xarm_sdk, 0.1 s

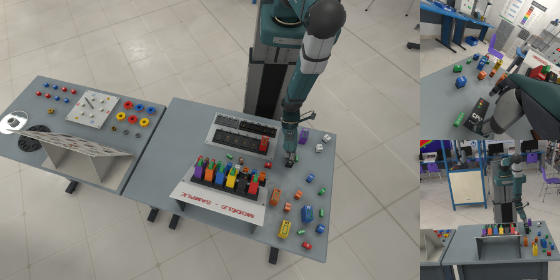R 500 67 80, 4 21 -98, 98 -19 0, 44, tips 15 6 124, 15 87 125, 6 44 74. Base. Camera 1026 -186 1044, -51 -10 -86, -11 99 -5
arm.set_servo_cartesian([499.8, 67.2, 80.4, 179.8, -12.6, 79.3])
arm.set_gripper_position(393)
arm.move_thumb(14.7, 5.9, 124.3)
arm.move_index(15.1, 87.1, 125.1)
arm.move_middle(6.4, 43.6, 73.9)
base.move(0.0, 0.0, 0.0)

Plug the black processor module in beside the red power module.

arm.set_servo_cartesian([499.2, 68.5, 75.3, 179.8, -12.6, 79.3])
arm.set_gripper_position(345)
arm.move_thumb(14.7, 10.9, 124.3)
arm.move_index(15.2, 81.2, 125.1)
arm.move_middle(6.4, 43.8, 73.7)
